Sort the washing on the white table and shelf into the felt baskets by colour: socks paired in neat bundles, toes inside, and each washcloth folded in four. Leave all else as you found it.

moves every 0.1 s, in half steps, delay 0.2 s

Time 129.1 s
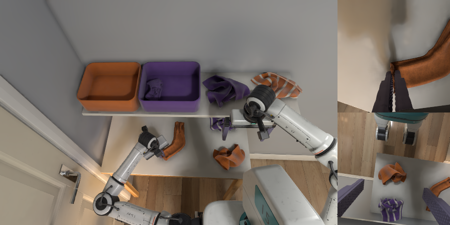C559 R553706343500600500400500506128e606660294 L467789359513599511583484554006e418737291

L523470513512486508500
L525476517512482508500
L528484520511480510500
L527492522510480511500
L526496524510480511500
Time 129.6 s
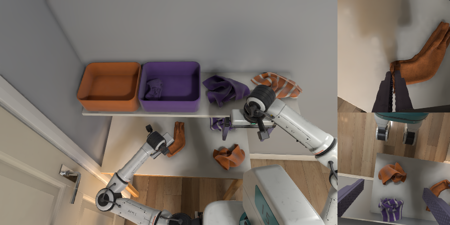C559 R553706343500600500400500506128e606660294 L473781363503597523575483564006e420739298

L525502526508480511500
L523508527507480512500
L523512527507480512500
L521518526504482511500e534498545
L518520522502486510500e530488539
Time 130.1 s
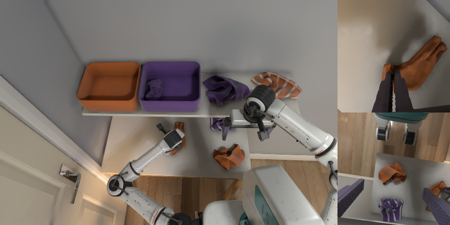C559 R553706343500600500400500506128e606660294 L480782370486595529563485576006e430743312

L515518520501488507500e526486533
L512516517499490506500e521490526
L510512511500494504500e517490519
L505506507501496503500
hold
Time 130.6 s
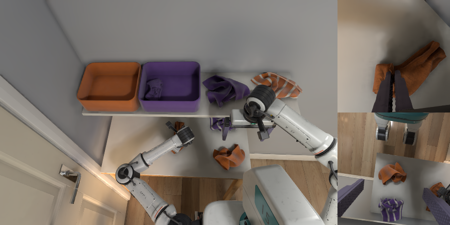C559 R553706343500600500400500506128e606660294 L484787376476593527555490583006e436740321

hold
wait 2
L500502500500500500520
hold
L500500500
hold
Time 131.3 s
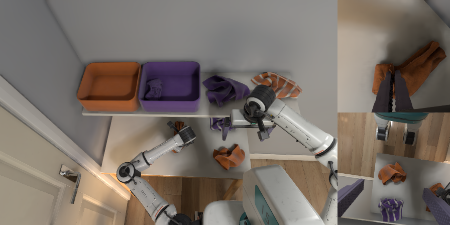C559 R553706343500600500400500506128e606660294 L484787376476593527555490583006e437740321

hold
hold
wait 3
L506500510504500500500
L513498520513500500503
L516496526520498501500
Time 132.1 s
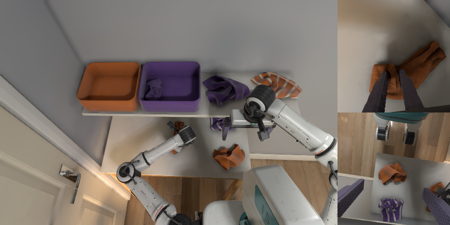C559 R553706343500600500400500506128e606660294 L485787377476593529555488583026e437740321

L518494531523496502507
L517490535522490504500
L512486535520486505513e526490524
L507482537516482508500e530474530
L500480538513480506505e531470528
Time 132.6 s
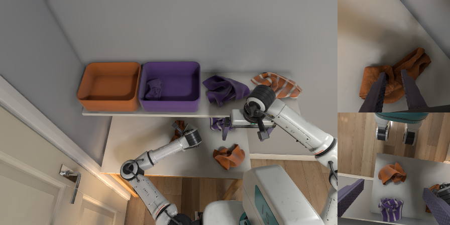C559 R553706343500600500400500506128e606660294 L489785385470585544549474583039e441740325

L498480537510480507500e532470526
L498484537506480505500e536470526
Re500502500 L502496537496480503500e542470529
L503506535487480500500e548472530
L504508533483480498500e554480531
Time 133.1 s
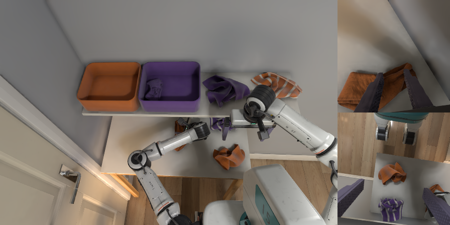C559 R553706343500600500400500506128e606659294 L489781396457580542534471590044e451732333

L506508534485480499500e556484527
L506510529486482498500e554482522
Re500502500 L503506526487484498500
L501504521491488500500
L502504514494492499500
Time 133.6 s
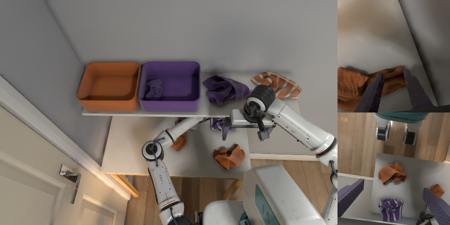C559 R553706343500600500400500506128e606660294 L490783404452585520516486598044e467727340

L503500508
hold
hold
hold
L500504500497498496500
L500508500495496493500
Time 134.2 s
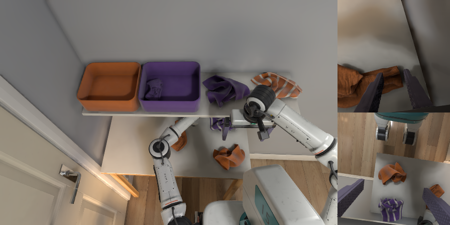C559 R553706343500600500400500506128e606660294 L491784406452586516512488599044e471728341

L500510500492496489500
L500512500491494487500
L500514500489494486500
L500514500489494486500
L500514500490494484500
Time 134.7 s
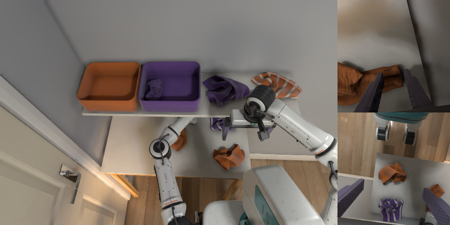C559 R553706343500600500400500506128e606660294 L491786406459591508507494600044e472729342

L498512499490494484500
L498510499491494487500
L501510498492494489500
L502508501493496492500
L502506501495498496500
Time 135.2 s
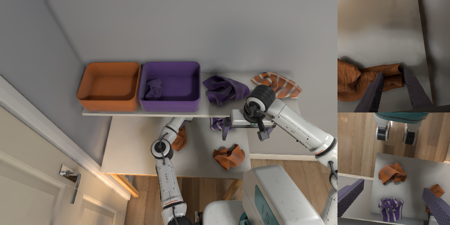C559 R553706343500600500400500506128e606660294 L490790406472596497501504600044e474730342

L500504500499498497500
hold
L500502500500500500500
hold
L500502500500500500494
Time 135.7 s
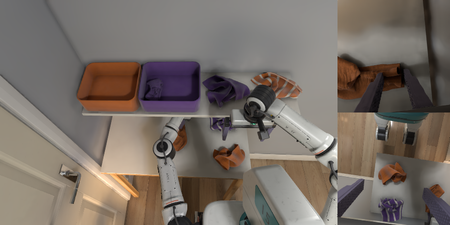C559 R553706343500600500400500506128e606660294 L491791406476597493499507600044e476730343

L499500497
L499500493498500499486
L500500491496500500500
L498502490496500500492
L500502491496500500500
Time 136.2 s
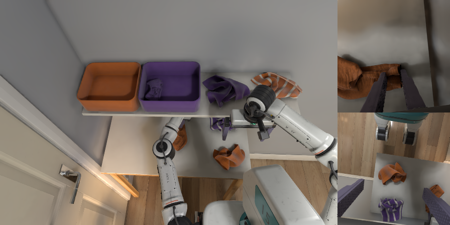C559 R553706343500600500400500506128e606660294 L491791405476597492500508600030e475730343

L500502491496498500493
L500500491496498500500
L499500493496500500500
L500502496496500500500
hold
